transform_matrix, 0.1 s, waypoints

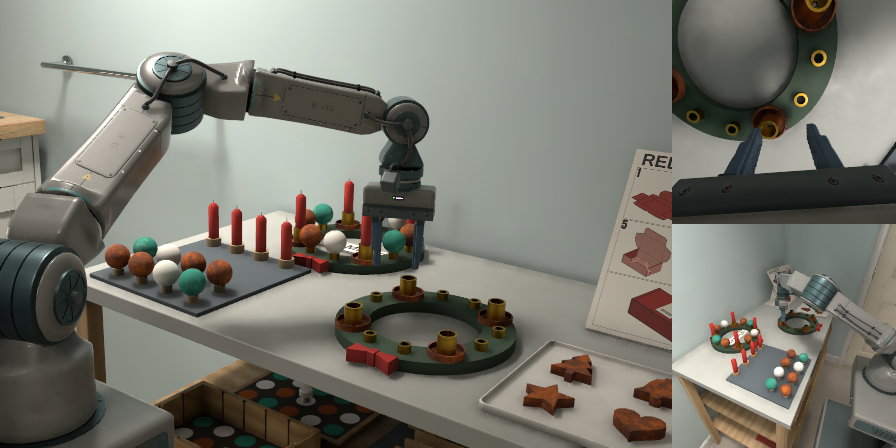R 611 -174 81, -2 -1 -100, -42 91 0, 52. Base. Camera -449 -787 491, 79 55 -28, 58 -82 3
matrix: -0.907 -0.421 -0.019 0.611 -0.421 0.907 -0.014 -0.174 0.023 -0.005 -1.000 0.081; gripper: 0.052
base: 0.000 0.000 0.000

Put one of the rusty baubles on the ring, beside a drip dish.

matrix: -0.784 -0.618 -0.049 0.593 -0.617 0.786 -0.047 -0.146 0.068 -0.006 -0.998 0.089
base: 0.000 0.000 0.001
